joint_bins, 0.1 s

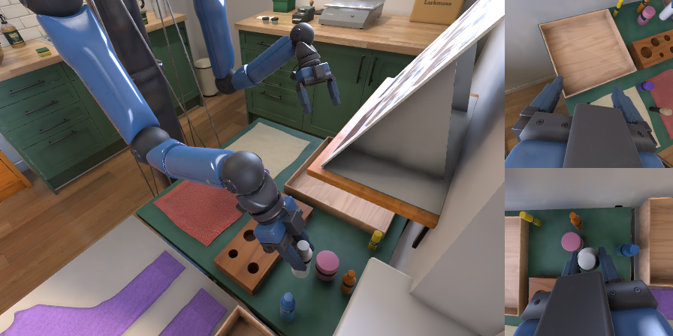R joints 1 21 90 6 -79 -10, 669 -201 113, 52 9 -85, 17 -98 0, 37. L joints 20 -3 131 30 -98 -38, 480 245 184, 56 -32 -76, -50 -86 0, 94. Torso joints 690. Base. Camera 781 -453 608, -49 55 -68, 79 61 -7

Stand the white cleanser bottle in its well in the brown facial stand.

122 120 141 125 123 134 83 128 128 128 128 128 128 255 128 128 128 128
